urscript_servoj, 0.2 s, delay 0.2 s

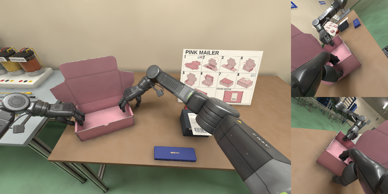R joints 73 3 -69 46 109 -76 -79, 517 81 51, -3 20 -98, -36 91 20, 51, tips 15 14 125, 24 80 125, 7 80 125, -10 40 65, -22 39 60. L joints 21 57 -11 96 101 -77 -60, 422 320 51, 8 -18 -98, -32 93 -20, 6, tips 15 -42 123, 25 -63 126, 5 -63 125, -10 -44 58, -22 -41 51. Torso joints 308. Base. Head 0 42. Camera 85 1 543, 72 0 -69, 0 -100 0
servoj([1.2671, 0.0595, -1.1958, 0.8013, 1.9053, -1.3196, -1.3802]) # right
rq_move(118) # right
set_thumb([0.015, 0.014, 0.125]) # right
set_index([0.024, 0.080, 0.125]) # right
set_middle([0.007, 0.080, 0.125]) # right
set_ring([-0.010, 0.040, 0.065]) # right
set_little([-0.022, 0.039, 0.060]) # right
servoj([0.3606, 1.0034, -0.1910, 1.6731, 1.7670, -1.3407, -1.0530]) # left
rq_move(238) # left
set_thumb([0.015, -0.042, 0.123]) # left
set_index([0.025, -0.063, 0.126]) # left
set_middle([0.005, -0.063, 0.125]) # left
set_ring([-0.010, -0.044, 0.058]) # left
set_little([-0.022, -0.041, 0.051]) # left
set_torso([0.308])
set_base([0.000, 0.000, 0.0000])
set_head([-0.0010, 0.7338])

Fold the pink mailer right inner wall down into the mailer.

servoj([1.3009, 0.0506, -1.2271, 0.7858, 1.9348, -1.3406, -1.3437]) # right
rq_move(51) # right
set_thumb([0.015, 0.001, 0.125]) # right
set_index([0.024, 0.092, 0.125]) # right
set_middle([0.007, 0.093, 0.125]) # right
set_ring([-0.010, 0.039, 0.072]) # right
set_little([-0.021, 0.039, 0.060]) # right
servoj([0.3764, 1.0116, -0.1928, 1.6903, 1.7715, -1.3571, -1.0213]) # left
rq_move(190) # left
set_thumb([0.015, -0.026, 0.123]) # left
set_index([0.025, -0.072, 0.126]) # left
set_middle([0.005, -0.073, 0.125]) # left
set_ring([-0.010, -0.042, 0.060]) # left
set_little([-0.022, -0.041, 0.053]) # left
